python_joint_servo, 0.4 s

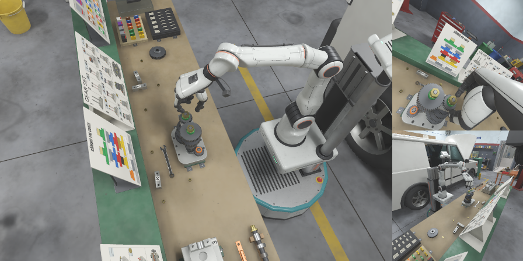R joints 5 -5 86 -24 72 -13, 605 -44 1070, 0 0 -100, 98 -20 0, 23, tips 21 36 176, 22 98 178, 9 62 105, -14 57 94, -30 56 85. Torso joints 286. Base. Camera 790 641 2060, -15 -50 -85, -96 28 1
arm.servo_j([0.095, -0.084, 1.508, -0.420, 1.260, -0.235])
arm.gripper.move(0.023)
arm.move_thumb(0.021, 0.036, 0.176)
arm.move_index(0.022, 0.098, 0.178)
arm.move_middle(0.009, 0.062, 0.105)
arm.move_ring(-0.014, 0.057, 0.094)
arm.move_little(-0.030, 0.056, 0.085)
torso.move(0.286)
base.move(0.000, 0.000, 0.000)

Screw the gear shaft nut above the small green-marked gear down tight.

arm.servo_j([0.113, -0.244, 1.566, -0.450, 1.390, -0.307])
arm.move_index(0.021, 0.097, 0.178)
arm.move_ring(-0.014, 0.057, 0.093)
arm.move_little(-0.030, 0.056, 0.084)
